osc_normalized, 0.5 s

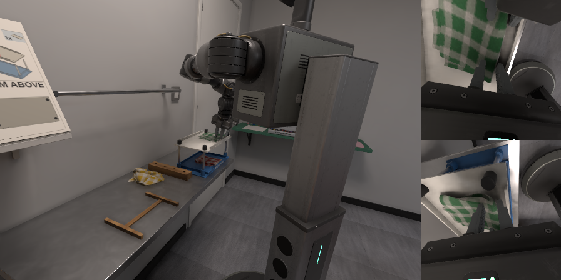R 578 -118 177, 5 31 -95, -81 -54 -22, 24. L 529 -46 176, 29 -4 -96, -81 -54 -22, 21. Base. Camera -442 615 487, 82 -51 -28, -51 -86 7

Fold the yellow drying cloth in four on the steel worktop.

[-0.004, -0.001, -0.046, -0.136, 0.197, -0.002, 0.57, -0.004, -0.003, -0.044, -0.127, 0.183, 0.001, 0.61, 0.000, 0.000, 0.000]
